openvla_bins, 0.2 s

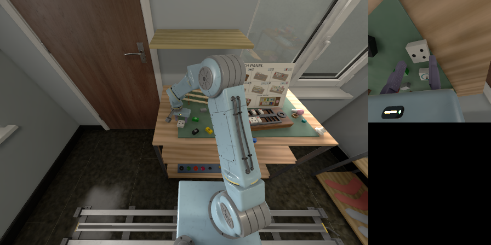R -42 -23 768, 0 64 77, -97 -20 16, 51. Base. Camera 637, 0 -64 -77

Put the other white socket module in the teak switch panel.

130 136 138 126 129 129 179 128 128 128
